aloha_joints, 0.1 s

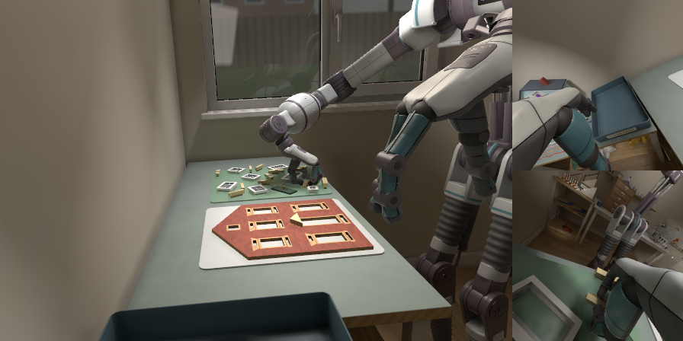R joints 35 56 -52 93 91 -94 -121, 433 -365 5, 0 1 -100, -84 54 0, 6, tips 24 39 133, 27 75 135, 9 54 81. L joints 32 58 -15 102 52 -73 19, 672 483 281, 0 0 -100, -100 0 0, 119, tips 21 13 152, 30 -130 154, 6 -130 154. Torso joints 569. Base. Camera 977 780 418, -28 -92 -26, -95 30 -5
[0.559, 1.016, -0.259, 1.784, 0.905, -1.277, 0.333, 1.00, 0.021, 0.013, 0.152, 0.030, -0.130, 0.154, 0.006, -0.130, 0.154, 0.614, 0.984, -0.904, 1.625, 1.596, -1.635, -2.107, 0.05, 0.024, 0.039, 0.133, 0.027, 0.075, 0.135, 0.009, 0.054, 0.081, 0.569, 0.000, 0.000, 0.000]

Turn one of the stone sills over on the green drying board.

[0.559, 1.017, -0.259, 1.785, 0.906, -1.277, 0.333, 1.00, 0.021, 0.013, 0.152, 0.030, -0.130, 0.154, 0.006, -0.130, 0.154, 0.617, 0.992, -0.899, 1.640, 1.604, -1.641, -2.097, 0.00, 0.024, 0.042, 0.132, 0.026, 0.073, 0.134, 0.009, 0.054, 0.082, 0.569, 0.000, 0.000, 0.000]
